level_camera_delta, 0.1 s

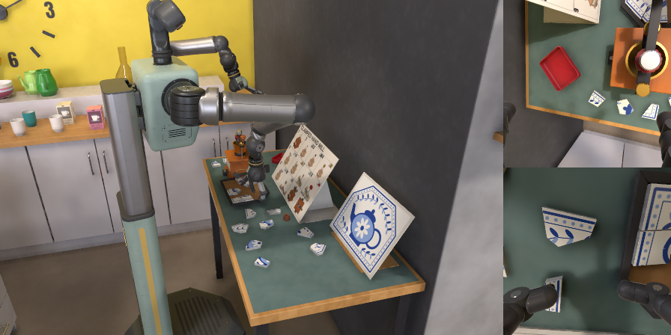R -1 834 1447, 1 100 3, -41 -3 91, 49, tips 0 -34 130, 23 103 129, 0 33 132, -23 103 129. L -40 579 1877, 34 93 -9, -92 32 -21, 126, tips 0 76 145, 23 -103 129, 0 -74 147, -23 -103 129. Base. Camera 903, -1 44 90, 100 3 0

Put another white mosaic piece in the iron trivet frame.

R537497450500486501501t500499500i500500500m500500500r500500500 L500500500t500500500i500500500r500500500 B500500500
